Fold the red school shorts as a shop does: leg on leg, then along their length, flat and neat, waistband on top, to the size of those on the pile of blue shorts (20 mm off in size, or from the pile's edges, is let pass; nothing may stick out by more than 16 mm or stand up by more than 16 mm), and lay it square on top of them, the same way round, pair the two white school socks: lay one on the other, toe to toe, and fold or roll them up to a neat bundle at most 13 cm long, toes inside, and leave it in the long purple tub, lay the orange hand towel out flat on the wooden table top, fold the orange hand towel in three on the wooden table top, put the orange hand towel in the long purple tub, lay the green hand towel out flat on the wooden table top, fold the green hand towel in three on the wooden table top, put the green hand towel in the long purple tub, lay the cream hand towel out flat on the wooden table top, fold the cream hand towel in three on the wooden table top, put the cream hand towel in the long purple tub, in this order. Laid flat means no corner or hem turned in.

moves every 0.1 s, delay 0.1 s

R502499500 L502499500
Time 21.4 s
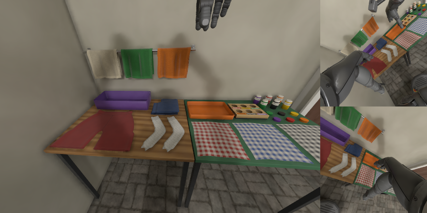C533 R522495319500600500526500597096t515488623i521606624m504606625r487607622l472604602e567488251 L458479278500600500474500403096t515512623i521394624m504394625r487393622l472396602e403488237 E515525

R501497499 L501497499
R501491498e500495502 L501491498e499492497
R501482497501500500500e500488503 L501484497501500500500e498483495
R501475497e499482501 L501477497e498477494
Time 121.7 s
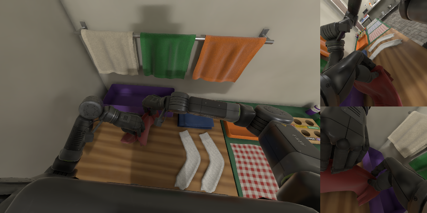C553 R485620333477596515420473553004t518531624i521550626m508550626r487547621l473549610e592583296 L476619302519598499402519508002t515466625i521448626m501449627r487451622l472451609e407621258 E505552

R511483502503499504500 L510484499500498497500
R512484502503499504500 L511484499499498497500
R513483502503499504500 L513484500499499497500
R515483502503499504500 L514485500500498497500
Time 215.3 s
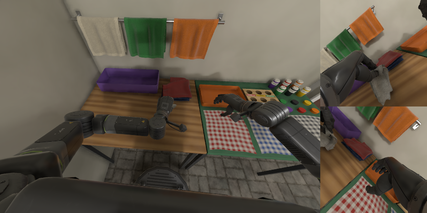C553 R579619337493597525475474593056t515511624i521582625m504582625r487582622l473585609e627591236 L514625347518577561478563426002t516464625i522447627m505447627r487453622l473451609e420599302 E505552

L497507490508505497500
L498508488505506498500
L498509487503506499500e492501495
L499510484503505499500e494502495
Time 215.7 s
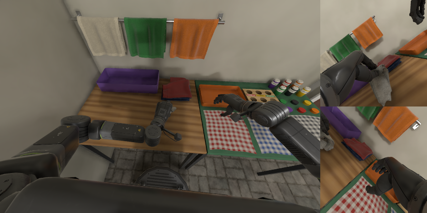C553 R579619337493597525475474593056t515511624i521582625m504582625r487582622l473585609e627591236 L513628343525572565475570433002t516464625i522446627m505447627r487453622l473451609e416601299 E505552

L499511482502505499500
L498512481501505499500
L498513480501505499500
L498514480501504500500
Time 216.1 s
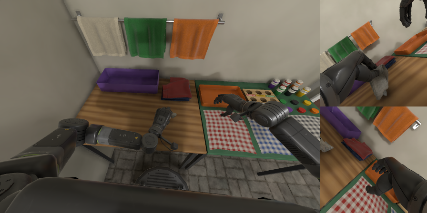C553 R579619337493597525475474593056t515511624i521582625m504582625r487582622l473585609e627591236 L513633335530570565471572437002t517464625i522446627m505447627r487453622l473451609e414603296 E505552

R499499500 L499515481500504500500
L499516483500504500500e497504495
L498517483500504500500
L498516484500504500500
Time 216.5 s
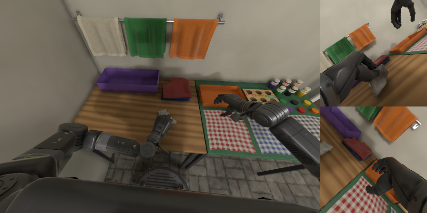C553 R579619337493597525475474593056t515511624i521582625m504582625r487582622l473585609e627591236 L513639328533569564468572438002t517464625i522446627m505447627r488453622l473451609e413605293 E505552

L498516485
L499514487
L499513488
L499512490499501500500
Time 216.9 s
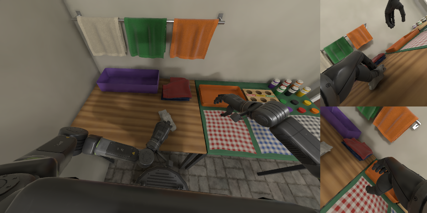C553 R579619337493597525475474593056t515511624i521582625m504582625r487582622l473585609e627591236 L513646322535570563466572439002t517464625i522446627m505447627r488453622l473451609e412608290 E505552

L499511491
L499510492499500501500e503503498
L499508493499500501500
L499507495498500501500
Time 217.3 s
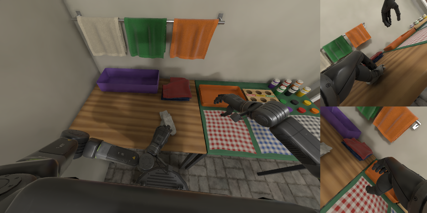C553 R579619337493597525475474593056t515511624i521582625m504582625r487582622l473585609e627591236 L513650319535571562465571439002t517464625i522446627m505447627r488453622l473451609e413610288 E505552

L500506495
L500504497
hold
hold
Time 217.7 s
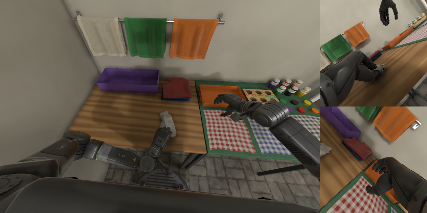C553 R579619337493597525475474593056t515511624i521582625m504582625r487582622l473585609e627591236 L513653317534572561465570438002t517464625i522446627m505447627r488453622l473451609e414611287 E505552

hold
hold
hold
L498499501
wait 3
Lt502467484i497520491m500509494r500497500l499497501
L499498500t500489495i499500499m499493498r499485502l497485502
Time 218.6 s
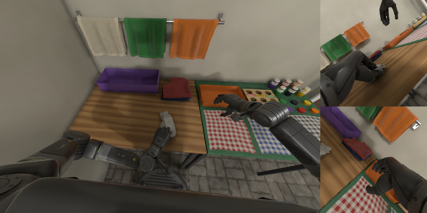C553 R579619337493597525475474593056t515511624i521582625m504582625r487582622l473585609e627591236 L513653317534572561465570438002t517464625i522446627m505447627r488452622l473450609e413611287 E505552

L499498499t498515500i499480500m499480500r499467502l498472501
L499497499t498526500i499477499m499478499r499469499l500473500
L498497498t498531500i499478498m500483499r501479498l503479498
L498497498t499517499i499486498m500487499r501492498l502490498
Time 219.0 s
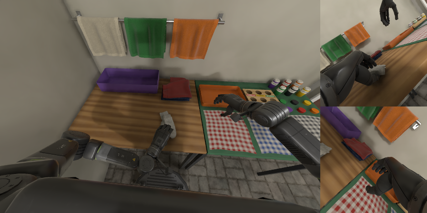C553 R579619337493597525475474593056t515511624i521582625m504582625r487582622l473585609e627591236 L513652317534572561465570438037t515479625i521426627m504427626r486421623l471423611e413611287 E505552

L497498497i500494499m500493500l501495499
L497499496t500508500i500498500
L496498495499500501500
L495497494t500507501
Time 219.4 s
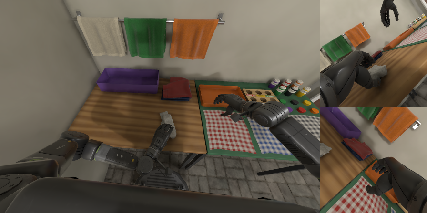C553 R579619337493597525475474593056t515511624i521582625m504582625r487582622l473585609e627591236 L512651315534572560464569437055t515488624i521417625m504418625r487417622l472415609e412611287 E505552

L494496493498500501500
L494495492
L494495491498500501500
L494495490498500501500t500498500e496498500
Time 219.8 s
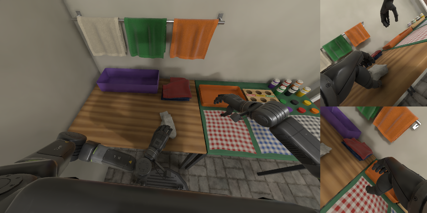C553 R579619337493597525475474593056t515511624i521582625m504582625r487582622l473585609e627591236 L510649312533574559464568436060t515493625i521417625m504418625r487417622l472415609e410610286 E505552

L493494489497500501500t500496500
L493493489496500502500
L493493490495500503500
L493493492495500503500
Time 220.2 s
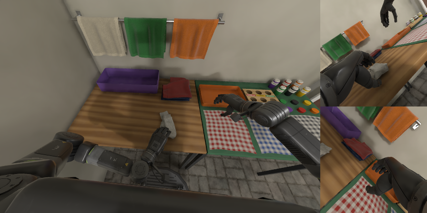C553 R579619337493597525475474593056t515511624i521582625m504582625r487582622l473585609e627591236 L507647307531578554461562432057t515490625i521417625m504418625r487417622l472415609e408609285 E505552

L494492496494499503500
L494490499493497504500
L496487501491495504500
L497485501489494505500e509498509
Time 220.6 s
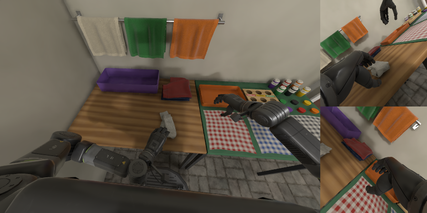C553 R579619337493597525475474593056t515511624i521582625m504582625r487582622l473585609e627591236 L505644306526584548461555426057t515489625i521417625m504418625r487417622l472415609e407608285 E505552

L498484502488492506500e514500511
L498485502488492506500e516502510
L498490501492494504500e511502506
hold
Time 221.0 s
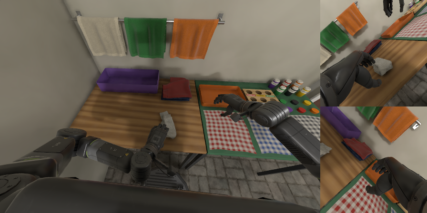C553 R579619337493597525475474593056t515511624i521582625m504582625r487582622l473585609e627591236 L504638306514593535466538414057t515489625i521417625m504418625r487417622l472415609e412608290 E505552

L499499500
hold
hold
hold
L501499506498498500500
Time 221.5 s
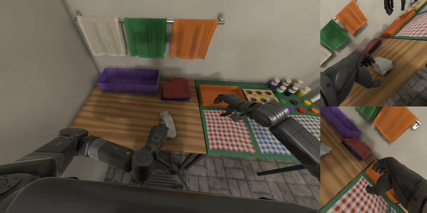C553 R579619337493597525475474593056t515511624i521582625m504582625r487582622l473585609e627591236 L504638306513593535466538414057t515489625i521417625m504418625r487417622l472415609e413608290 E505552

L502499511495495501500
L503499514494494502500
L504499516493493502500
L504499519493492502500
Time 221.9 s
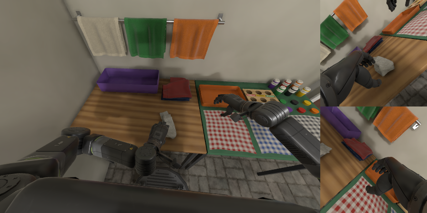C553 R579619337493597525475474593056t515511624i521582625m504582625r487582622l473585609e627591236 L505638309510595531470532410057t515489625i521417625m504418625r487417622l472415609e416609291 E505552

L505499520492491502500
L505500521492490502500e519499510
L505500521492490501500
L505500521492490501500
